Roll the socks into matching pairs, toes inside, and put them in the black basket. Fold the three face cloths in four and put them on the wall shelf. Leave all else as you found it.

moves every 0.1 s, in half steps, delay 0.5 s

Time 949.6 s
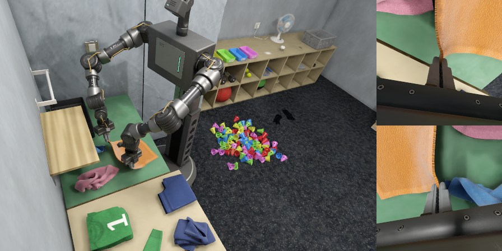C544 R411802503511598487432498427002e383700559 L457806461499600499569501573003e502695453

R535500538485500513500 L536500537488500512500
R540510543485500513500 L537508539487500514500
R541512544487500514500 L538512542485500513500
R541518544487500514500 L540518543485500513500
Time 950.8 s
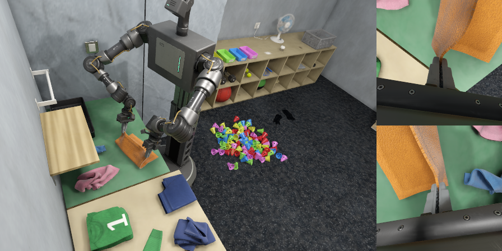C544 R432801525488592462436463432002e381711572 L476805481475593474564536568003e517704449

L502500501
hold
L502502501
L502502501
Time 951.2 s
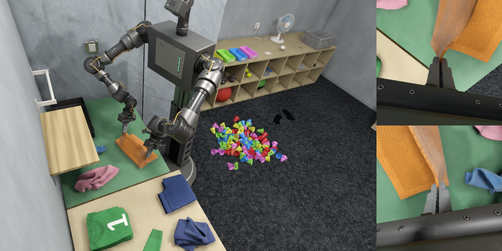C544 R432802526487591461436463433002e382712572 L477805482474593473564537567003e517706449

hold
hold
hold
hold
hold
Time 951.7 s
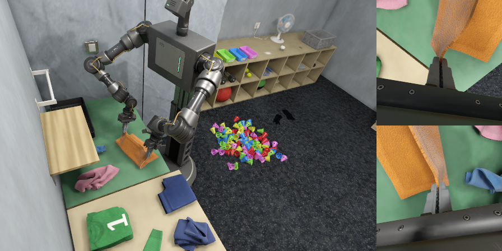C544 R432802526487591461436463433002e382712572 L477805482474593473564537567003e518706449

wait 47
Le522516499
Le552540502
L500500500e572558507
Le576562513
Le574562521
Le570560526
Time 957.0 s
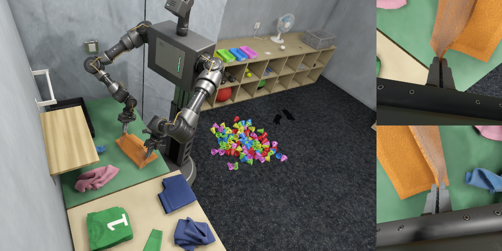C544 R432802526487591461436463433002e382712572 L477805482474593473564537567003e518706450

Le564558532
Le562556538
Le559554543
Le556552546
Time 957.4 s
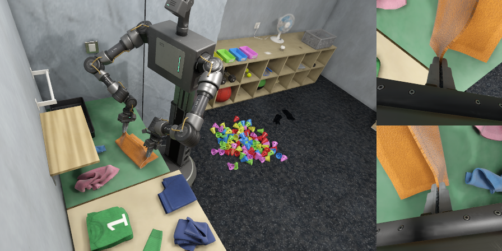C544 R432802526487591461436463433002e382712572 L477805482475593473564537567003e529716451

L500498500e552550550
Le546546552
Le544544556
Le541540554
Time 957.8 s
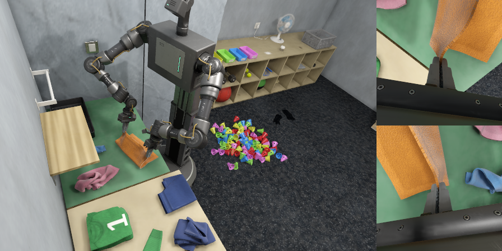C544 R432802526487591461436463433002e382712572 L477805482475593473564537567003e542728457

Le538536555
Le535530552
Le533526548
Le530520545
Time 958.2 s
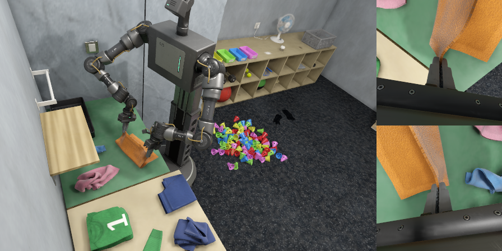C544 R432802526487591461436463433002e382712572 L477805482475593473564537568003e552738467

Le527518541
Le525514536
Le521510532
Le520508529
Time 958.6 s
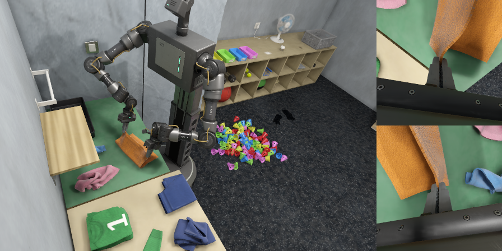C544 R432802526487591461436463433002e382712572 L477806482475593473564537568003e560746479

Le517508525
Le513506524
Le510504516
R503504504497500501500 L503502504496500503500
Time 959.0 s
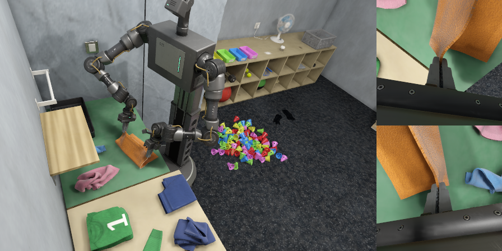C544 R432802526487591461436463433002e382712572 L477806482475593473564537568003e565750489

R506510511496500503500 L506506507496500505500
R510518520493500506500 L509514513492500507500
R517522525491500509500 L513520524494500508500
R520526533489500510500 L521524525491500509500e485456409
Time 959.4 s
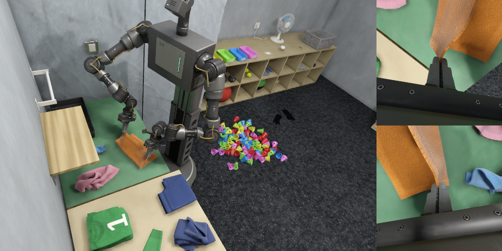C544 R432802526487591461436463433002e382712572 L477805482475593473564537568003e568752497

R520526533489500510500 L521526530491500509500e467462425
R515524529489500508500 L522524524489500508500e453464434
R517522521492498507500e530510463 L518520517492500507500e450474455
R512520517493500506500e524540515 L517520517493500506500e454484472
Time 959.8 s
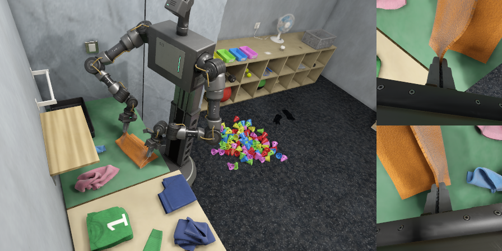C544 R434804527486590459437460433002e382714574 L478807484472591471563540567003e570749489

R512522521493502506500e523572559 L514518518493500506500e451492482
R508520521492502507500e537580563 L511518518493500506500e451498492
R509522519491502509500e553578551 L511518518492500507500e457506507
R510524516490502511500e562570538 L513522515492500507500e464514521
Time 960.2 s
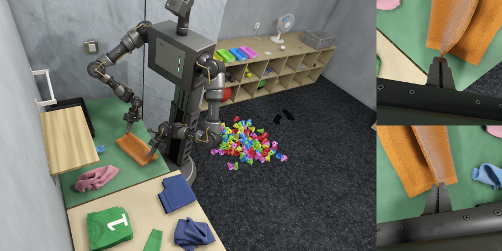C544 R437809534480586453440452436002e387715567 L482811489467587465560549564003e564741472

R512526512492502512500e563560525 L513524515492500507500e473520529
R512526512492502512500e561552520 L514524513492500507500e482522534
R510524511493502510500e551542519 L511522514492500507500e493524534
R510522511494502508500e541532521 L508518511493500506500e502522534
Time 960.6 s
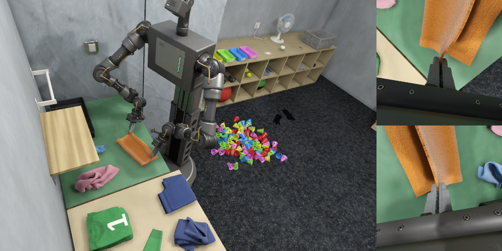C544 R440813538477584450442447438002e392726576 L485815492463584461558554562003e555739468

R507520508496502505500e529524522 L505518509494500504500e510520531
R506520507496500503500e519518525 L506518507496500503500e514516526
R505518504496500503500e513514524 L506516505498500504500e516514523
R503514504e511512523 L505512503e516510518
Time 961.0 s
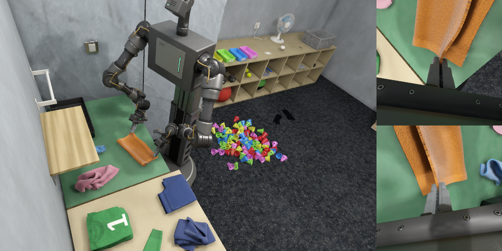C544 R442818541471579447445440441002e403738582 L488820495459580457555560559003e550742473

R501508503e506508516 Le512508512
hold
hold
R501500498
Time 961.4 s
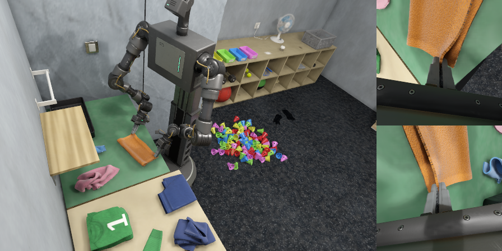C544 R443822543467577445447437444002e409743587 L489823497457578454553563556003e551746479

hold
hold
hold
hold
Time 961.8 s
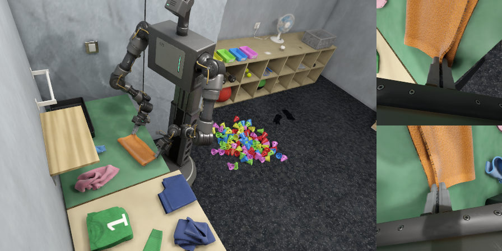C544 R444824544467576444448436444002e411745590 L490825498456577454553564556003e554747481

L497500501
hold
hold
hold
R500498500500500500510 L500500500498500499510e506504507
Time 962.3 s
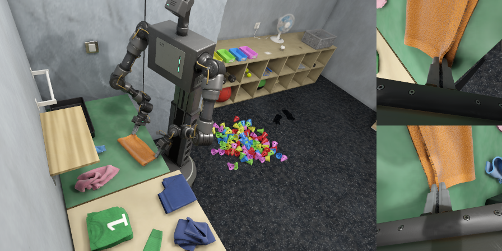C544 R444824543467576444448436444002e411745590 L490825497456577454553564556003e554747481

R500498500500500500513e500504513 L500498500498500499513e510506511
R498496499e500504518 L499496497
R498494499500500500514e500504518 L501496498500500500505
R500494500e502504514 L500496500
R503496504e505506518 L503496504500500500503e509504509
